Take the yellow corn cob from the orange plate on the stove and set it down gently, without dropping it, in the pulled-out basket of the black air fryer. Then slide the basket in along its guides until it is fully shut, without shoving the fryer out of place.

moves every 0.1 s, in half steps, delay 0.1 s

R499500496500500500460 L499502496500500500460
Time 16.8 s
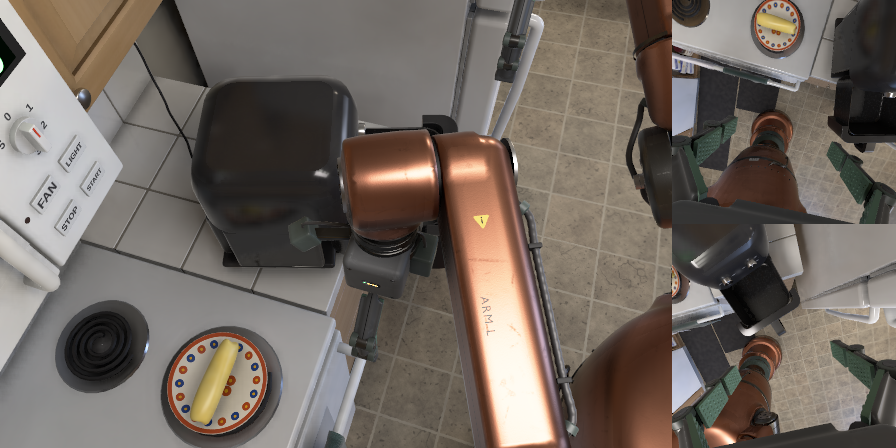C560 R553651408500600500532500595138e579620328 L504667318500600500532500595138e532626235

R501508499499500501460 L493506495500504500460
R507520499498498504460 L485514495500508503460
R520546504494496508460 L467530489501520504460
R534572505491492514460 L444550485501532507460
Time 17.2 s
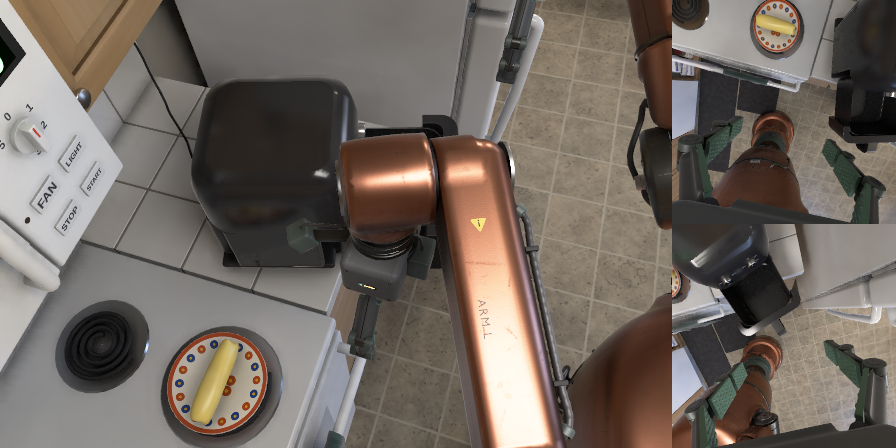C560 R554653408499600499531501595119e579620328 L503668318499600500534500594122e531627235

R546600507486490520460e504498507 L422568475501544510460
R555616508484488525460e488506513 L407580473501552513463
R559626509483488526460e471512531 L398588470500558516500
R560630511483488526460e471512549 L393590469500560516500
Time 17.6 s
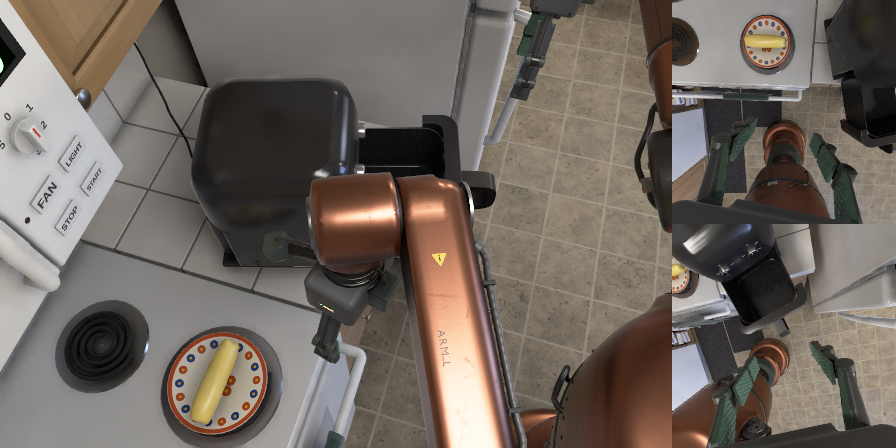C560 R561669409488599491525512596083e580620326 L491679315494600501556502583086e525632230

R562632512483488526460e472512570 L394592471500562516500
R564632513483488526460e483508587 L394592471500560516500
R564632513483488526460e484510605 L395592472503560516500
R563630514484486525460 L395590472503560516500
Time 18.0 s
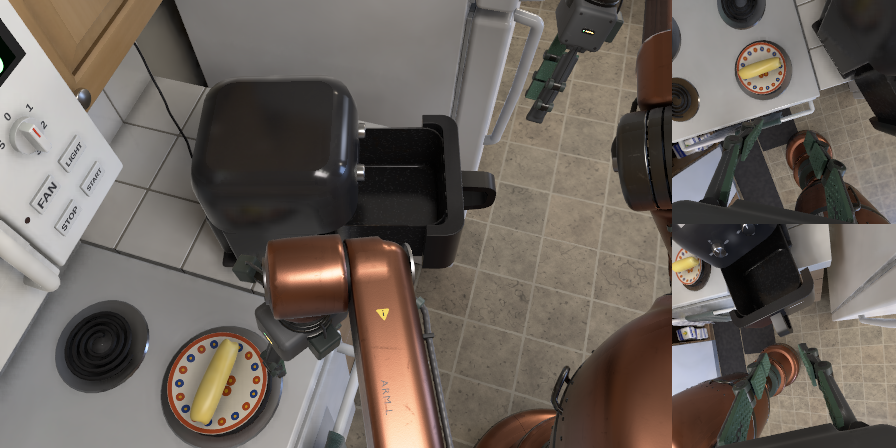C560 R573693412472593478514527595042e575622337 L471695310485599506583509556072e513643222

R564630513484486525460 L395590472503562516500e458556468
R563630511484486525467e518516650 L395592472500562516500
R562626510483488523500e524526657 L395596475500562516500
R557620511484488522500e533532658 L399598482502560517500
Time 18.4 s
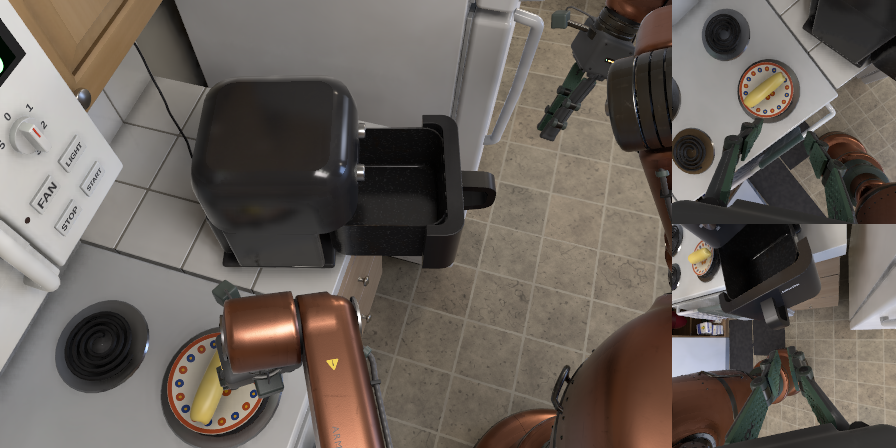C560 R582711414462587468503536593011e578622351 L456708306481597512595515528072e508650217

R546600510487490519500 L401606494502560517500
R534572505491492514500 L410606504502560517500
R523542501497496508500 L421604514500560516500
R509520498 L429602520502556514500e467566523
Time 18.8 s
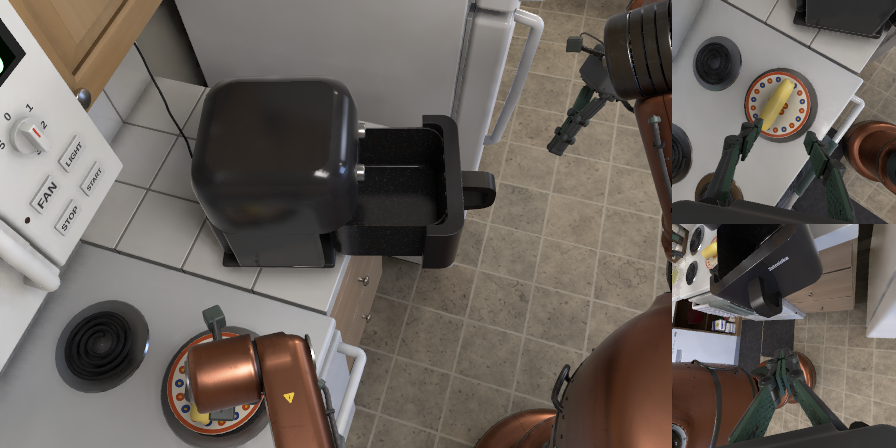C560 R590727416455579459494543590000e583626373 L441724306478596519597524495072e502662213

L443588521502546511500
L459564517504532510500
L478538511502520506500
hold
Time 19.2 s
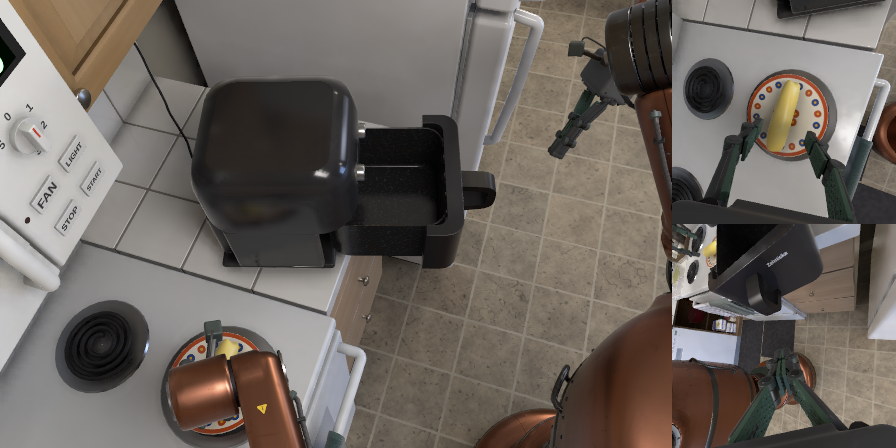C560 R590728416454579459493543590000e584626375 L432738309478594526591529472072e497672215

hold
hold
hold
hold
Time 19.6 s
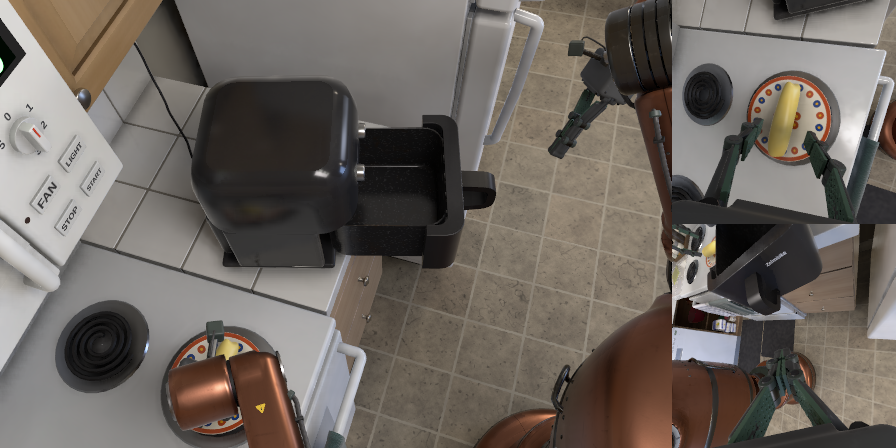C560 R591729416454579459493543590000e584626376 L431739310477594526590530469072e496674216

hold
hold
R498500494 L497504497
R498500494 L496504496
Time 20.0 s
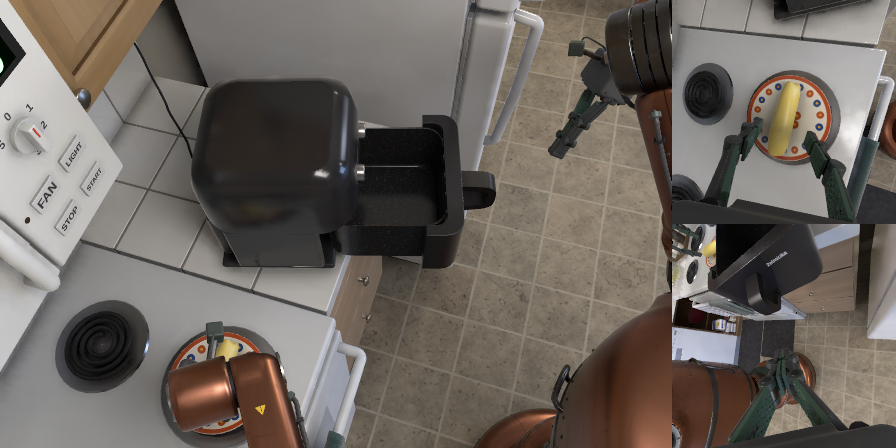C560 R591728416455579459493543590000e584626375 L431739309477594526590530469072e496674216

hold
hold
R499500496
hold
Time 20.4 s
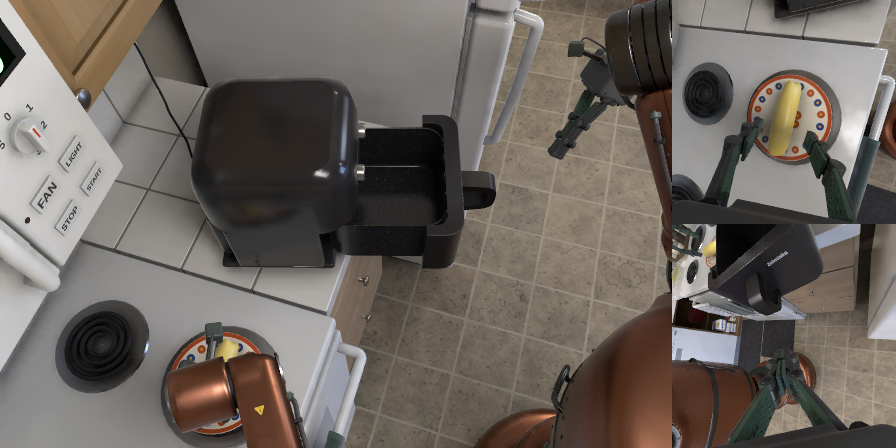C560 R590729416454579459493543590000e584626375 L431739309477594526590530469072e496674216

hold
hold
L498510504
L496518511500498500500
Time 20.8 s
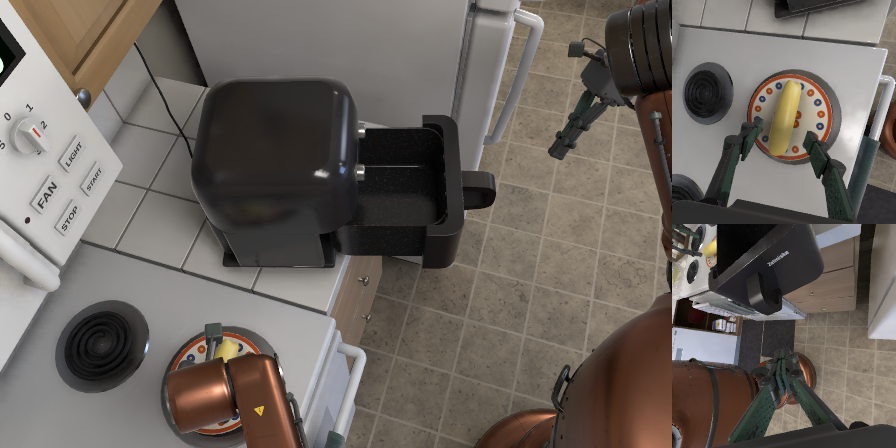C560 R590728415454579459493543590000e584626375 L431739309477594526590530469072e496674216

L493536519
L487552525501496501500
L486558523
L486556518
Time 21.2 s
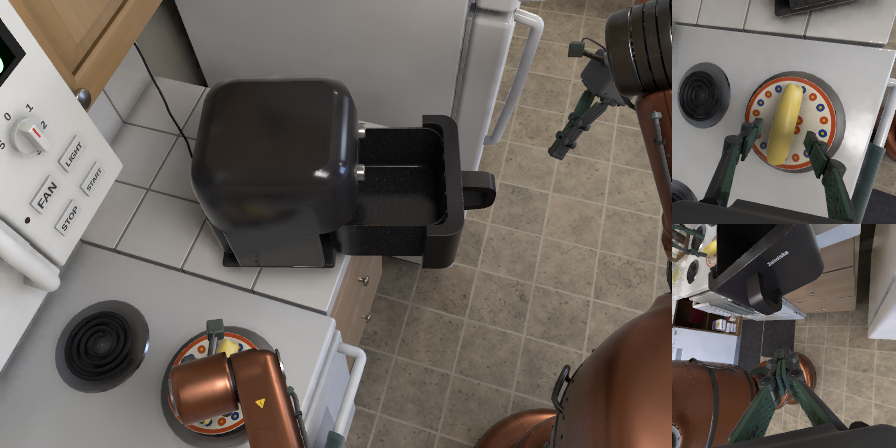C560 R590728415454579459493543590000e584626375 L430745313477594526590531470072e495676219

L488544511e492518531
L493534507e497508527
L493522501e499504520
hold
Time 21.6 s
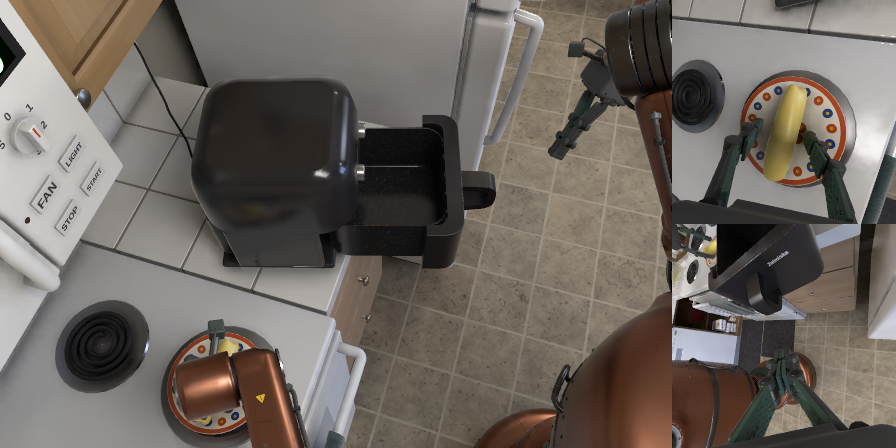C560 R590728415454579459493543590000e584626374 L428752315476594526591531471072e494680222

hold
L500504500500500500468
hold
hold
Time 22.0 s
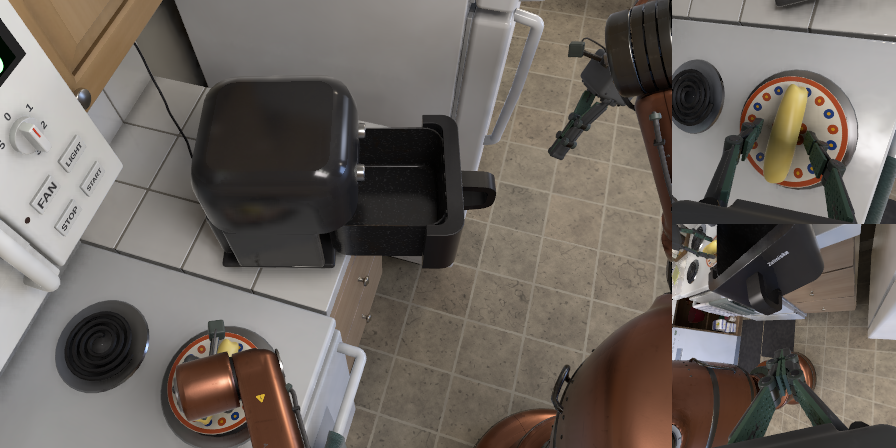C560 R591728415454579459493543590000e584626375 L428752315476594526591531471069e494681222

hold
hold
hold
L499500496
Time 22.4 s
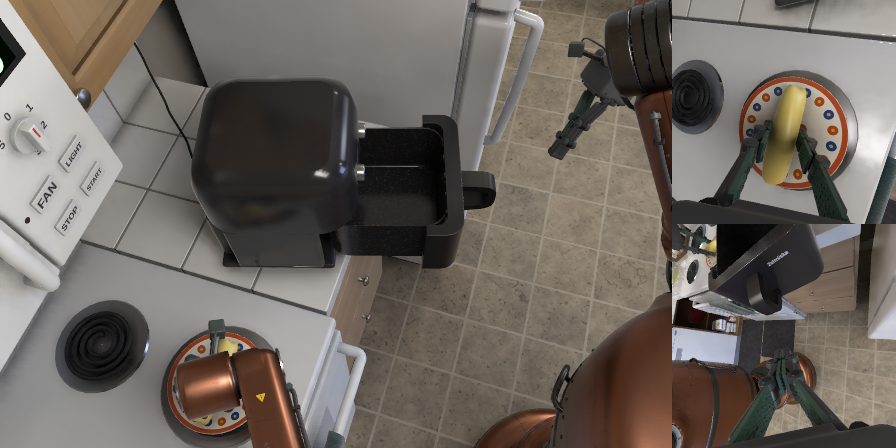C560 R590728415454579459493543590000e584626375 L428753315476594526591531471042e494681222

L502490493
L505476490
L516448485
L529424482
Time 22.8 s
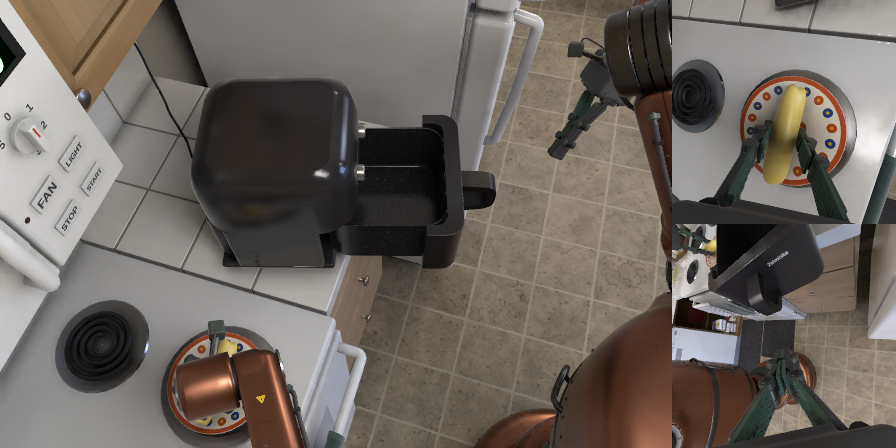C560 R590728415455579459493543590000e584626375 L429750314476594526591531471041e494679221

L550414488e520444480
L565422496e521442484
L565446504
L549468507
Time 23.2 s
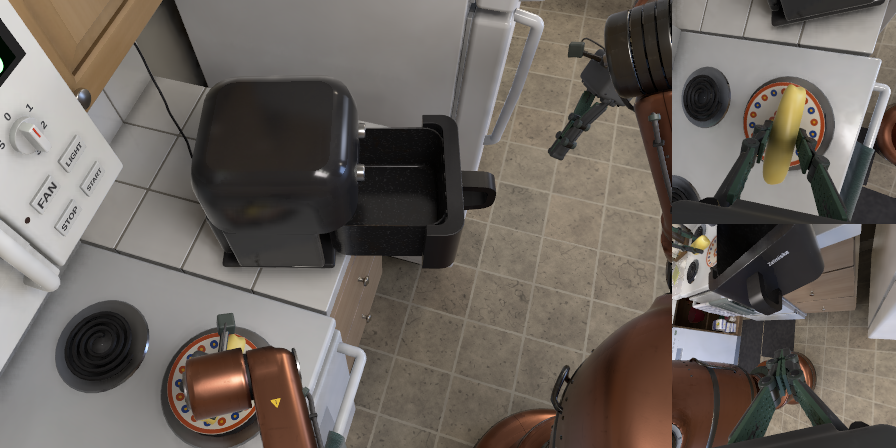C560 R590728415454579459493543590000e584626375 L436738313476593527590531471041e496673216

L529486506
hold
hold
hold
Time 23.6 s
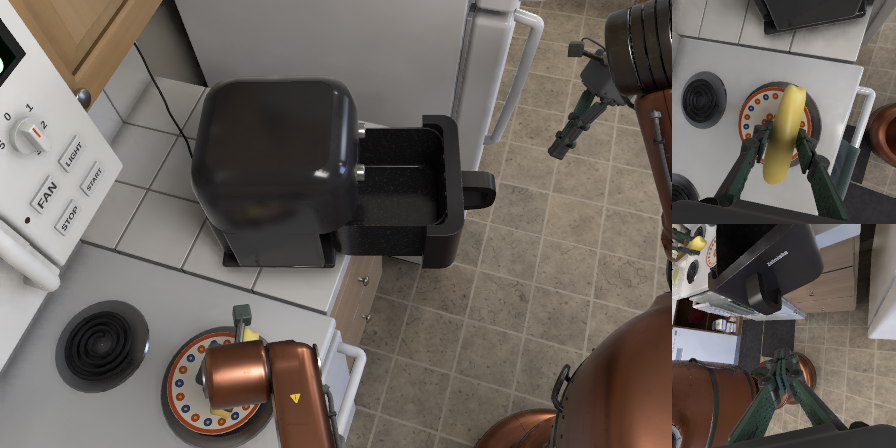C560 R590729416454579459493543590000e584626375 L441735314476593526591531471041e498669215

hold
hold
hold
hold
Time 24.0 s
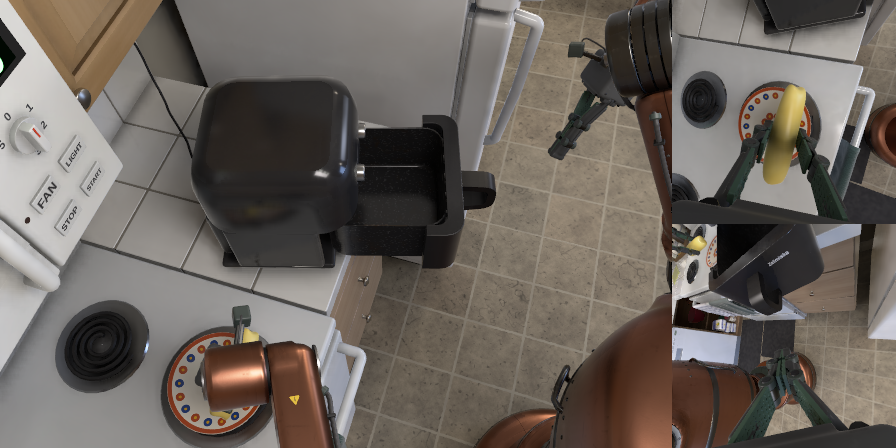C560 R590728415454579459493543590000e584626375 L441735314476593526591531471041e498669215

L500500503
L500500503
hold
hold
